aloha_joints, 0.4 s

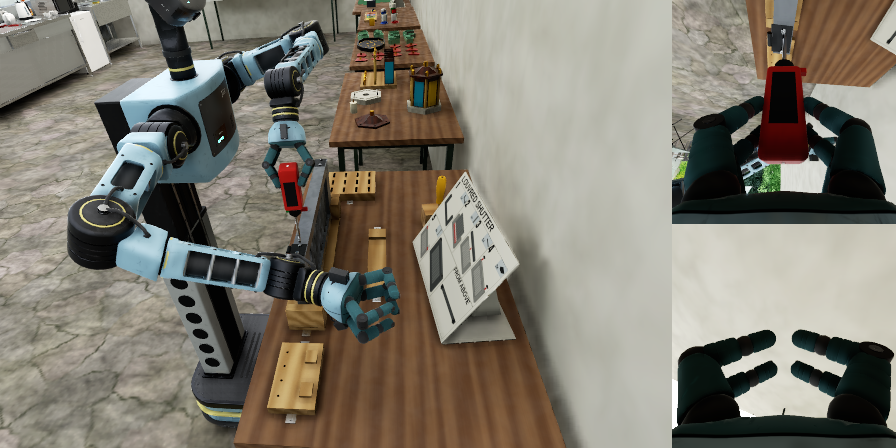R joints -1 89 -27 104 -41 -44 41, 572 -538 388, 94 -34 0, 34 94 0, 13, tips 19 -15 109, 19 15 109, -19 15 109, -19 -15 109. L joints 109 4 -92 104 99 -54 -73, 330 -194 431, 5 -52 -85, 100 10 0, 35, tips 18 25 130, 19 -26 131, -19 -26 130, -19 26 130. Torso joints 802. Base. Camera 548 -986 892, -12 80 -59, 99 10 -8
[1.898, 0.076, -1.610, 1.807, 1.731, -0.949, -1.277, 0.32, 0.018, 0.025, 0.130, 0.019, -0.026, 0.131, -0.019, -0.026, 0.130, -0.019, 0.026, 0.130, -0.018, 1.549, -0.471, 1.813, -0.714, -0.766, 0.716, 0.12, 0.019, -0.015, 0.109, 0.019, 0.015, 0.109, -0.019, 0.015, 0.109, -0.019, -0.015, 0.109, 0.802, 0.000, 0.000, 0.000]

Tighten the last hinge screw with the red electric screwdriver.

[1.864, -0.038, -1.531, 1.606, 1.842, -1.040, -1.537, 0.18, 0.018, 0.006, 0.124, 0.019, 0.007, 0.117, -0.019, 0.007, 0.116, -0.019, -0.008, 0.115, -0.019, 1.552, -0.472, 1.813, -0.714, -0.766, 0.720, 0.11, 0.019, -0.015, 0.109, 0.019, 0.015, 0.109, -0.019, 0.015, 0.109, -0.019, -0.015, 0.108, 0.801, 0.000, 0.000, 0.000]
